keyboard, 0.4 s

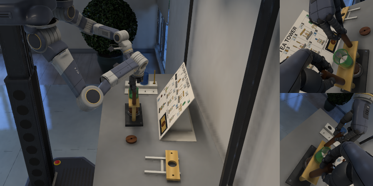R -22 718 1280, -1 100 -1, -8 1 100, 9, tips 9 35 123, 24 52 124, 6 66 126, -10 41 57, -22 41 52. L -25 721 1424, 0 100 0, -71 0 70, 10, tips 21 -34 124, 26 -58 125, 6 -61 125, -9 -41 57, -21 -40 52. Base. Camera 939, 1 50 87, 100 -2 0

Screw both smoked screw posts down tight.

R> a1 w1 e45 x9 thumb -2 -1 1 index 0 -3 -1 middle 0 -5 -2 little 0 1 -1 L> d1 r1 w1 e28 x10 thumb -3 5 3 index 0 -3 2 middle 0 -2 0 ring -1 -2 -1 little 0 -1 -2
